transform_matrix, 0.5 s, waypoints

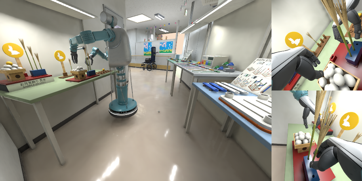R 370 122 898, -19 41 -89, 91 42 0, 24, tips 15 27 124, 21 67 125, 4 66 125. L 457 266 937, 0 0 -100, -77 64 0, 24, tips 15 -28 124, 21 -66 125, 4 -66 125. Base. Camera -214 1410 1036, 0 -93 -37, -100 0 -1
right matrix: -0.373 0.908 -0.192 0.370 0.809 0.420 0.411 0.122 0.453 -0.003 -0.891 0.898; gripper: 0.024; thumb: 0.015 0.027 0.124; index: 0.021 0.067 0.125; middle: 0.004 0.066 0.125
left matrix: -0.643 -0.765 -0.002 0.457 -0.765 0.643 -0.002 0.266 0.003 0.000 -1.000 0.937; gripper: 0.024; thumb: 0.015 -0.028 0.124; index: 0.021 -0.066 0.125; middle: 0.004 -0.066 0.125
base: 0.000 0.000 0.000

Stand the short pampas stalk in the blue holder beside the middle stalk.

right matrix: -0.223 0.969 -0.107 0.534 0.884 0.248 0.397 0.018 0.411 -0.006 -0.911 0.913; thumb: 0.015 0.027 0.125; index: 0.021 0.067 0.126
left matrix: -0.644 -0.765 -0.002 0.457 -0.765 0.644 -0.002 0.266 0.003 0.000 -1.000 0.937; middle: 0.004 -0.067 0.125
